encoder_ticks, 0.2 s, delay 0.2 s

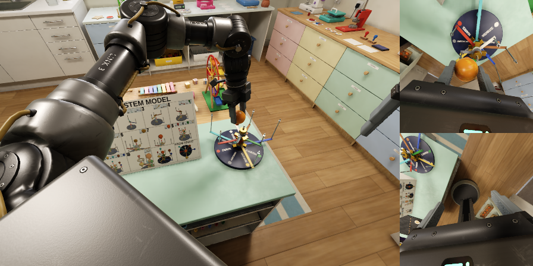R joints 156 10 -133 109 -42 52 -173, 442 -120 471, 0 0 -100, 0 -100 0, 110. L joints 102 29 -109 79 -69 24 46, 602 221 223, -4 -25 -97, 99 -12 -1, 50. Torso joints 748. Base. Head 36 48. Camera 114 46 683, 54 39 -74, 59 -81 0
3819,2158,534,3291,1574,2643,84,110,3208,2381,809,2948,1265,2317,2570,50,748,0,0,2048,2458,2595

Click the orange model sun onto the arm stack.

3819,2157,535,3290,1574,2644,85,110,3187,2303,792,2819,1273,2348,2526,40,748,0,0,2048,2458,2595
